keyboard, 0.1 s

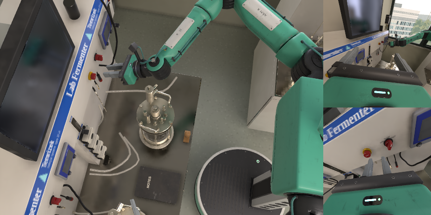R -202 1061 550, -91 38 13, 24 24 94, 26. L -135 876 37, -34 7 94, 94 7 33, 110. Camera 1606, 0 93 35, 100 0 0

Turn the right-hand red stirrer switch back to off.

R> d1 r1 w6 k2 e1 j3
